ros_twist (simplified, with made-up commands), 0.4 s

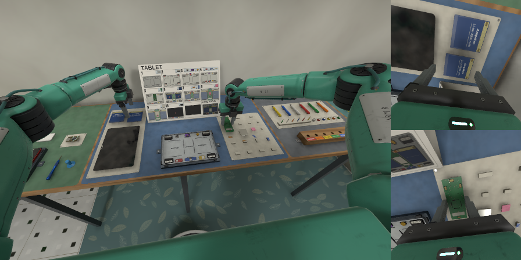R 664 -263 19, 0 0 -100, 0 -100 0, 43. L 797 258 64, -1 0 -100, 100 -1 -1, 98. Base. Camera 133 -12 574, 67 -10 -74, -14 -99 0

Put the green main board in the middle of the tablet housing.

right_twist: {linear: {x: -0.070, y: 0.133, z: 0.063}, angular: {x: 0.00, y: 0.00, z: 0.00}}
right_gripper: {position: 0.041}
left_twist: {linear: {x: 0.000, y: 0.000, z: 0.000}, angular: {x: 0.00, y: 0.00, z: 0.00}}
left_gripper: {position: 0.098}
cmd_vel: {linear: {x: 0.000, y: 0.000}, angular: {z: 0.000}}
